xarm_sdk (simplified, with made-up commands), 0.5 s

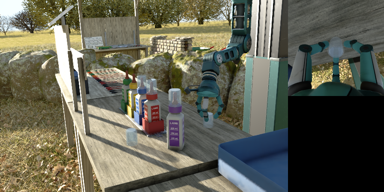R 357 151 848, 0 0 -100, -73 -68 0, 46, tips 0 -31 152, 29 16 152, -27 15 153. Base. Camera 1002 1095 1250, -34 -90 -26, -93 36 -5
arm.set_servo_cartesian([356.8, 150.6, 847.9, 180.0, 0.1, -47.0])
arm.set_gripper_position(267)
arm.move_thumb(0.0, -30.7, 152.4)
arm.move_index(28.5, 16.5, 152.2)
arm.move_middle(-26.7, 15.4, 152.8)
base.move(0.0, 0.0, 0.0)

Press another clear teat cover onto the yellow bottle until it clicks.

arm.set_servo_cartesian([356.9, 150.9, 842.5, 180.0, 0.1, -47.0])
arm.set_gripper_position(132)
arm.move_thumb(0.0, 1.3, 136.2)
arm.move_index(-8.8, -4.9, 128.9)
arm.move_middle(11.5, -6.8, 127.3)
base.move(-0.2, 0.0, 0.0)
